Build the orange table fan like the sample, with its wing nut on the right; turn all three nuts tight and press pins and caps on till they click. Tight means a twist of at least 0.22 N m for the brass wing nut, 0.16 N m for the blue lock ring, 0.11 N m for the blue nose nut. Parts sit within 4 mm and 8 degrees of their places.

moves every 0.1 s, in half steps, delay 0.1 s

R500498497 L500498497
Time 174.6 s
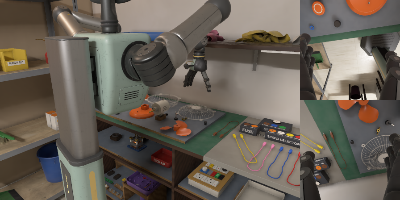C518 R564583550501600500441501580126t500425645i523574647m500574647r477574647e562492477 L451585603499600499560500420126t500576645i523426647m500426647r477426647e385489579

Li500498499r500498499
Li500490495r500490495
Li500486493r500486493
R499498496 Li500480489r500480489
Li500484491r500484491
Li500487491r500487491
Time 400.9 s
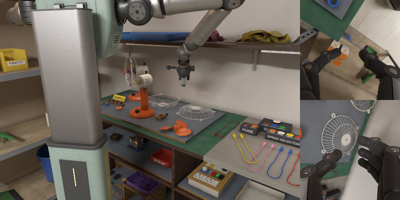C518 R549582578512577563514436575028t500476645i523522646m500522647r477522647e578479482 L372584639502600507481507402031t500525645i523400632m500476646r477397629e320489585

hold
hold
hold
hold
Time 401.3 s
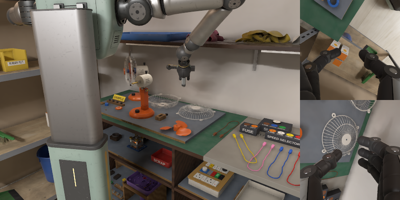C518 R549582578512577563514436575028t500476645i523522646m500522647r477522647e578479482 L372584639502600507481508402031t500525645i523400632m500476646r477397629e321489585

R482512495497498497500
R462530491495494494500
R438550489492490491500
R423564487491486490500
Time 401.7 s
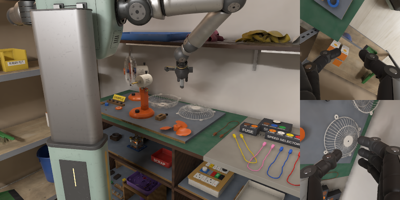C518 R545586577512578562511437577028t500476645i523522646m500522647r477522647e578484484 L372584639502600507481508402031t500525645i523400632m500476646r477397629e321489585

R413572485489484488500
R414572486488484487500
R411572486486486488500
R411572486488486490500
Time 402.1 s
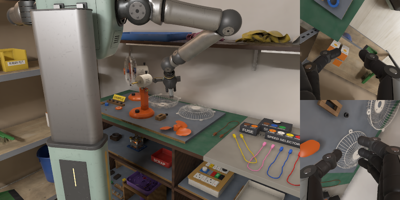C518 R526603575512582556495444583028t500476645i523522646m500522647r477522647e575513490 L372584639502600507481508402031t500525645i523400632m500476646r477397629e321489585

R413572485488484490500
R416568485488482490500
R421552491488484490500
R431530498489486491500
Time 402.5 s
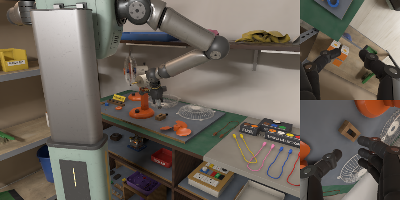C518 R507618572513586549481454587028t500476645i523522646m500522647r477522647e566535495 L372584639502600507481508402031t500525645i523400632m500476646r477397629e321489585

R454498506492488494500
R477472513496490496500
R488462514496492496500
R492464515494492497500
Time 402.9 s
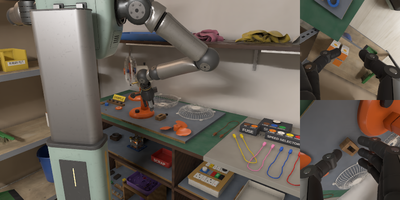C518 R499616575513588546471459587028t500476645i523522646m500522647r477522647e559544495 L372584639502600507481508402031t500525645i523400632m500476646r477397629e320489585

R502472517494494497500
R512480519495494494500
R516484523495494494500
R516484526495494494500
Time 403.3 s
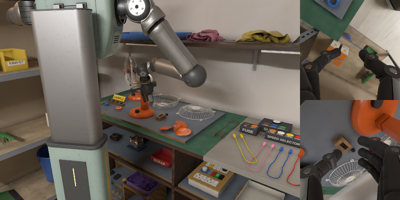C518 R499610580513589543466463586028t500476645i523522646m500522647r477522647e537562487 L372584639502600507481508402031t500525645i523400632m500476646r477397629e320489585

R519488526495492494500
R536502546490488492500e343554538
R556514570486482491500e375536571
R563520584485478492500e435514592
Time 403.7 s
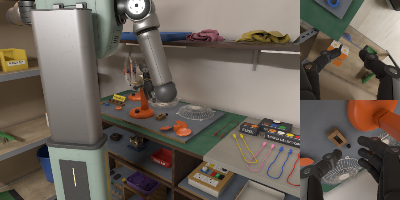C518 R504609586514591540460468586028t500476645i523522646m500522647r477522647e512573489 L371584639502600507481508402031t500525645i523400632m500476646r477397629e321489585

R568518592486478491500e494498597
R570518591486478491500e531486593
R572516591486478491500e558474593
R571514590486478491500e581460597
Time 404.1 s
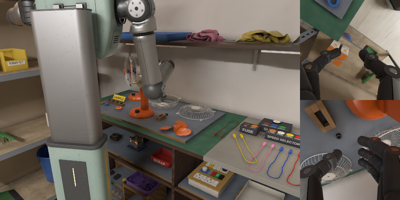C518 R520615607513595529443483580028t500476645i523522646m500522647r477522647e509572514 L372584639502600507481507402031t500525645i523400632m500476646r477397629e320489585

R571516590486478491500e590448599
R572516588488478492500
R571516587486478494500
R559512568489482494500
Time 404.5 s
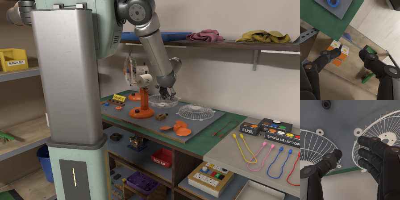C518 R535620626514597520430495571028t500476645i523522646m500522647r477522647e525559535 L372584639502600507481508402031t500525645i523400632m500476646r477397629e320489585

R545508549493486495500
R524502524
R510496508
hold
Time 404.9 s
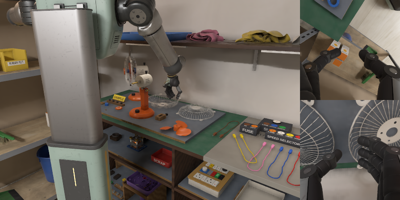C518 R543622635515598516424501565028t500476645i523522646m500522647r477522647e529552543 L372584639502600507481508402031t500525645i523400632m500476646r477397629e320489585

hold
R501510499
R504524502
R506536503
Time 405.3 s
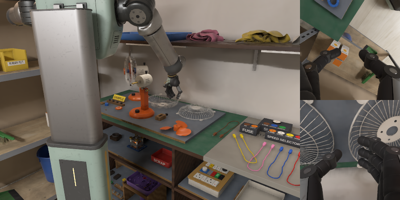C518 R543623635515598516424501565028t500476645i523522646m500522647r477522647e530552543 L372584639502600507481508402031t500525645i523400632m500476646r477397629e320489585

R507544505
R506540503
R506528503
R503516500
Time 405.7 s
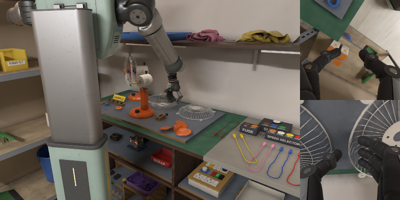C518 R544631637515598516424501565028t500476645i523522646m500522647r477522647e529551545 L372584639502600507481508402031t500525645i523400632m500476646r477397629e320489585

R501508499
R500504497
hold
hold
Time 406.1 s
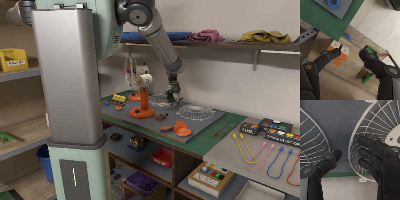C518 R545634637515598517424500565028t500476645i523522646m500522647r477522647e529550546 L372584639502600507481508402031t500525645i523400632m500476646r477397629e320489585

Rt500502500i500499500m500498500r500498500
Rt500505500i500495500m500495500r500495500
hold
Rt500505500m500495500r500495500
Rt500505500i500495500m500495500r500495500
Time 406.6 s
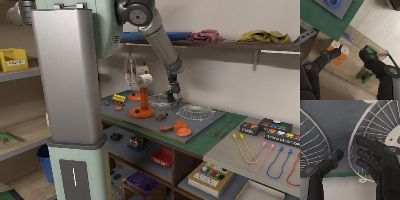C518 R544634637515597517424500565019t500481645i523518647m500518647r477517647e529550546 L372584639502600507481508402031t500525645i523400632m500476646r477397629e320489585

Rt500505500i500495500m500495500r500495500
Rt500505500i500501500m500495500r500495500
Rt500505500i500502500m500495500r500495500
Rt500505500m500495500r500495500
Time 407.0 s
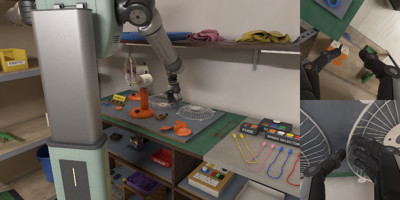C518 R544634637515597517424500565009t500486645i523517647m500512647r477512647e529550546 L372584639502600507481508402031t500525645i523400632m500476646r477397629e320489585

Rt500505500m500494500r500500499
Rt500501500m500494500r500501500
Rt500501500i500499500m500499500r500498500
Rt500516492i500491497m500493496r500489496
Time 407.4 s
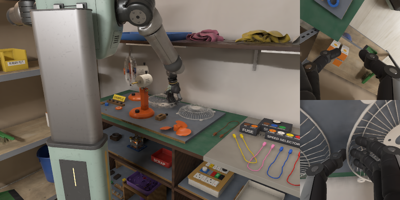C518 R544634637515597517424500565002t500488645i523518647m500508647r477512647e529550546 L372584639502600507481508402031t500525645i523400632m500476646r477397629e320489585

Rt500530481i500483493m500485491r500481492
Rt500539471i500478490m500478488r500476488
Rt500537472m500480489
Rt500535474i500481492m500481490r500478489
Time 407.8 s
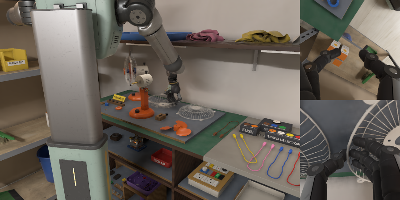C518 R544634637515597517424500565000t500491644i523514645m500506645r477510646e529550546 L372584639502600507481508402031t500525645i523400632m500476646r477397629e320489585

Rt500530480i500484494m500484492r500481491
Rt500527484i500487495m500486494r500483493
R500498497499500501500
R502498496501500504500
R502496496507500507500
R502494496512500513500
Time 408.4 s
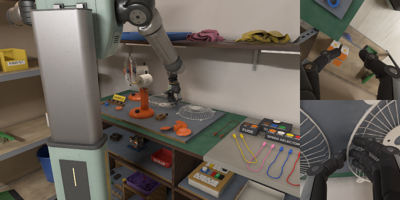C518 R544634637512598518424497565000t500491644i523514645m500506646r477510646e530551544 L372584639502600507481508402031t500525645i523400632m500476646r477397629e320489585

R503490494515500516500
R503488494516500518500
R503490494518500519500
R504490496518500519500t500525484i500485494m500485493r500482491
